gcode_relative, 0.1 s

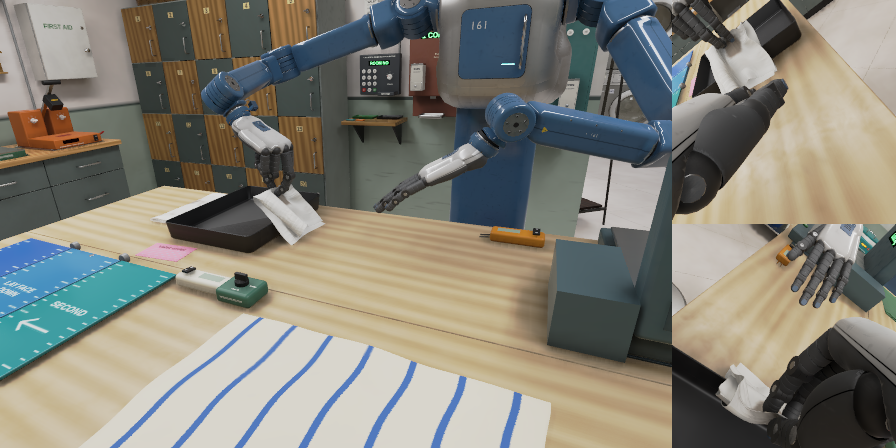R 604 -471 113, 0 0 -100, 1 100 0, 0, tips 19 58 176, 34 76 178, 8 79 177, -14 61 80, -31 59 72. L 554 -39 60, 0 -1 -100, -10 100 -1, 42, tips 79 -147 105, 38 -204 137, 7 -218 145, -25 -206 138, -56 -174 120. Camera 1476 151 417, -83 -42 -37, -44 90 -4

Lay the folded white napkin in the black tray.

T1 G91 G1 X-0.8 Y-15.3 Z-3.4
T2 G91 G1 X0.0 Y0.1 Z0.0 A0.0 B0.0 C0.0 S41.7
